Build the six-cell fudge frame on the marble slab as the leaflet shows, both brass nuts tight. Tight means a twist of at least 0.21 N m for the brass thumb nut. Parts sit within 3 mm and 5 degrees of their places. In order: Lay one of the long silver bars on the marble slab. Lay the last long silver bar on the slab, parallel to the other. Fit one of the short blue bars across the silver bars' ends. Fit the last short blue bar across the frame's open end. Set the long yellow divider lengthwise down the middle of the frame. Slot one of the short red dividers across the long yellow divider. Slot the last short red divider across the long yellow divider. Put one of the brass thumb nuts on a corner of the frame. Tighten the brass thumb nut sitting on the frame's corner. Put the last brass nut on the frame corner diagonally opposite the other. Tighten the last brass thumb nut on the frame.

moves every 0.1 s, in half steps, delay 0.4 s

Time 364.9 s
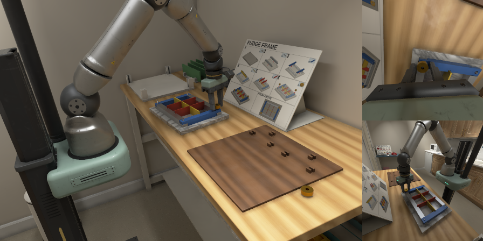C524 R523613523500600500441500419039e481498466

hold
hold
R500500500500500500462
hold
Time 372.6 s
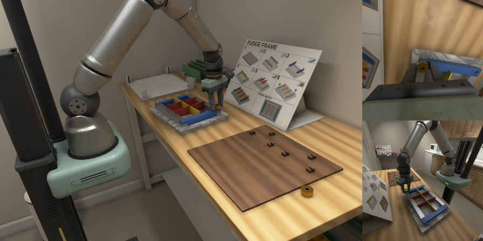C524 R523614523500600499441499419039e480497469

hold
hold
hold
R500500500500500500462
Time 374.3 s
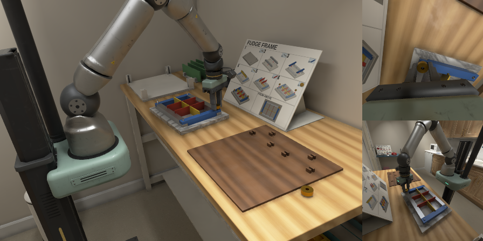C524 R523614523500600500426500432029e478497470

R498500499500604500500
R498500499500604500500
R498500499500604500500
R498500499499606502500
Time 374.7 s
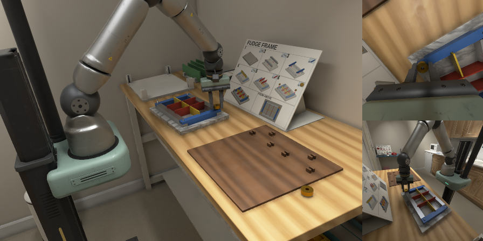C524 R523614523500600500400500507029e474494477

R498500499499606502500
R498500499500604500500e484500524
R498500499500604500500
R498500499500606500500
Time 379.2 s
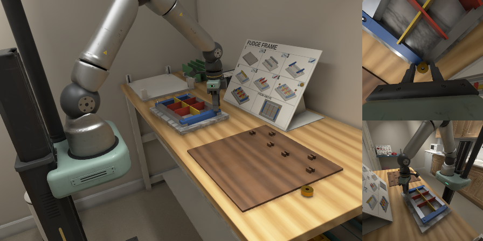C524 R523614523500600500518500598039e465493491

R500500500
hold
R500500500500500500462
hold
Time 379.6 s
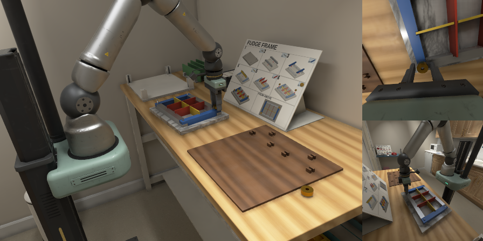C524 R523614523500600500467500595039e468493487

hold
hold
R500500500500502500500
R500500500500522500500
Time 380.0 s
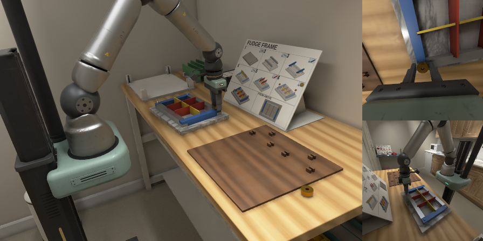C524 R523614523500600500466500594028e468493487

R500500500500548500500
R500500500500574500500
R500500500500592500500
R500500500500600500500
R500500500500602500500
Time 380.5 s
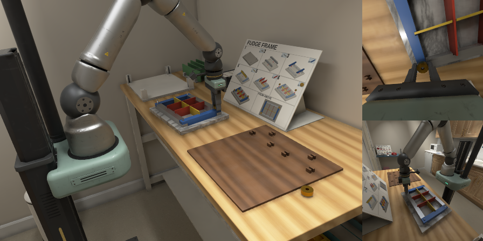C524 R523614523500600500478500598029e467493487

R500500500500602500500
R500500500500602500500
R500500500500602500500
R500500500500602500500
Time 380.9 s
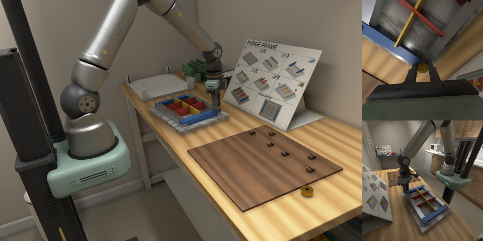C524 R523614523500600500546500589029e464494493

R500500500500592500500
R500500500500578500500
R500500500500566500500
R500500500498556499500
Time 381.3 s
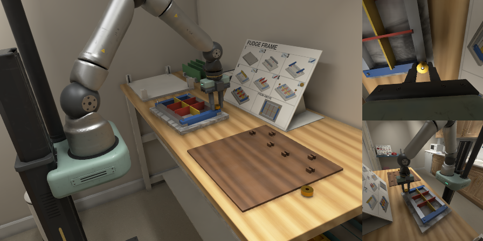C524 R523614523500600500596500530029e460495499

R500500500498550499500
R500500500500548500500
R500500500501546498500
R500500500500542500500
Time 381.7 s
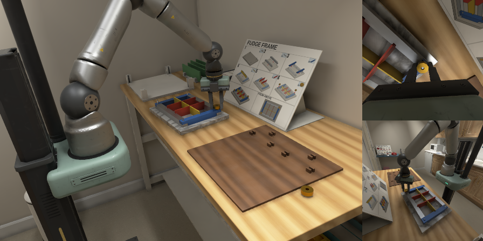C524 R523614523500600500595500468029e456497506

R498500499500538500500
R500500500500534500500
R498500499500522500500
Re501498498
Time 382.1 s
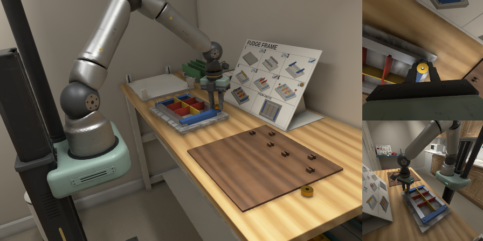C524 R523614523500600500581500441029e455498508

hold
R500500500500502500500
hold
R500500500500500500510
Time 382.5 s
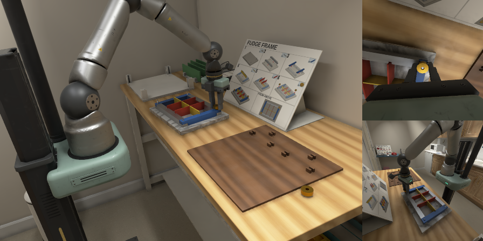C524 R523614523500600500568500427029e454499510

R500500500500500500509
hold
hold
hold
hold
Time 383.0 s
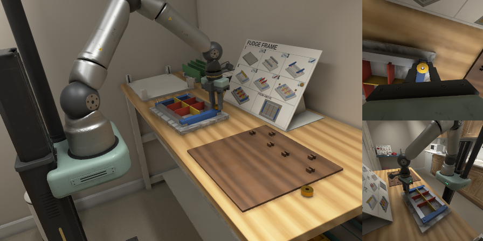C524 R523614523500600500568500426029e454498510

R502480494500496500500
R505464485500488500500
R512466464500468500500
R521478442500448500508
R526486426500434500500
R528490419500426500500
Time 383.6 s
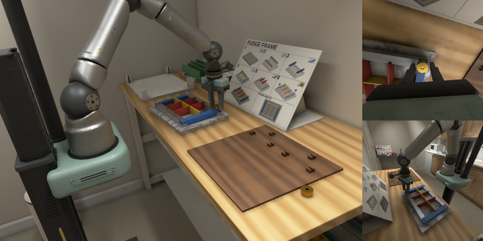C524 R523612523500600500568500427038e453497509

R529494417500424500500
R530496415500424500500
R529496417500422500500
R529498417498422499500
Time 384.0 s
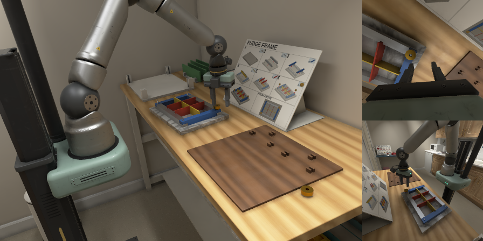C524 R527607511501600500590500456046e456492500

R529498417498424499500
R529496417500424500500
R530496415500424500500
R530498415500424500500
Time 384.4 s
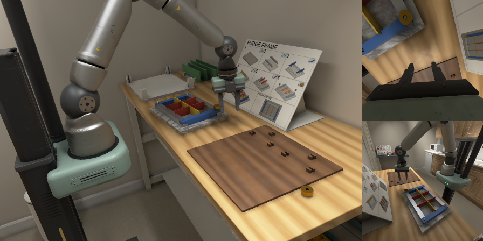C524 R533606492500600501599499514046e463490486

R529500417500424500500
R529498417500424500500
R529498417500422500500
R529498417500422500500
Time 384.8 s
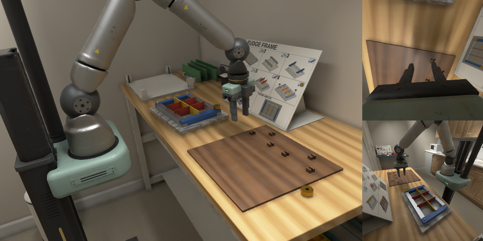C524 R539605473501600500575499566046e468489473

R529498417500424500500
R529498417498424499500
R529498417498424499500
R528500419500424500500
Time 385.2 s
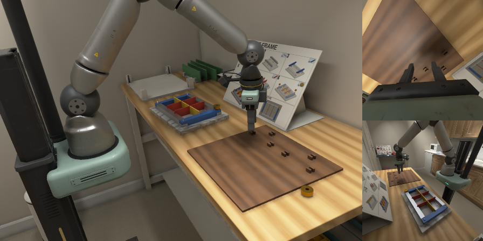C524 R545605454500600501525499597046e473491460

R529500417500424500500
R530500415500424500500
R529502417500422500500
R529506417500422500500
